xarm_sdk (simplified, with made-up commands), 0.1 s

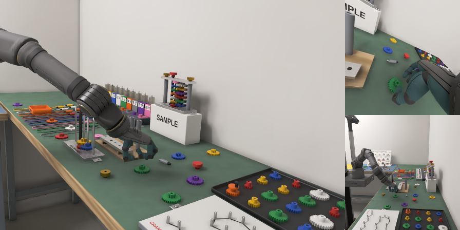R 541 -387 31, 17 19 -97, 86 -51 5, 16, tips 14 20 90, 14 59 91, 6 37 62. Base. Camera 125 -1029 333, 61 76 -22, 78 -62 7
arm.set_servo_cartesian([541.4, -387.1, 31.1, 176.8, -14.8, 60.4])
arm.set_gripper_position(164)
arm.move_thumb(13.7, 19.6, 90.1)
arm.move_index(14.2, 58.7, 91.2)
arm.move_middle(5.7, 36.8, 61.8)
base.move(0.0, 0.0, 0.0)

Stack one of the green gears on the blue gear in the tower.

arm.set_servo_cartesian([547.1, -388.2, 22.8, 176.8, -14.8, 60.9])
arm.set_gripper_position(165)
arm.move_thumb(13.6, 19.5, 90.1)
arm.move_index(13.6, 59.1, 90.9)
arm.move_middle(5.7, 36.8, 61.9)
